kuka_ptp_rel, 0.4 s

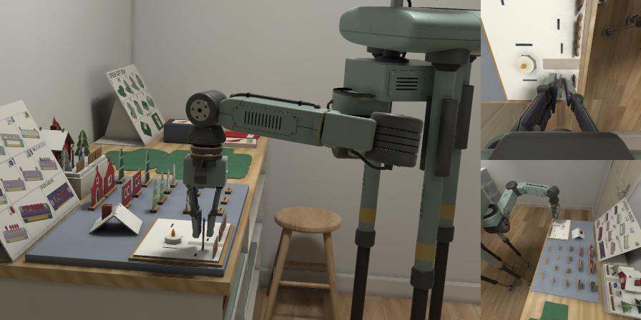R joints -78 99 82 118 -102 -93 71, 627 133 76, 0 0 -100, -93 38 0, 14. Torso joints 618. Base. Camera 958 1400 516, -30 -93 -22, -96 29 5

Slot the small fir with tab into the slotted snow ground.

PTP_REL {A1 0.06, A2 0.50, A3 -1.05, A4 -0.35, A5 -0.90, A6 -0.75, A7 0.07}
GRIP(20.0)
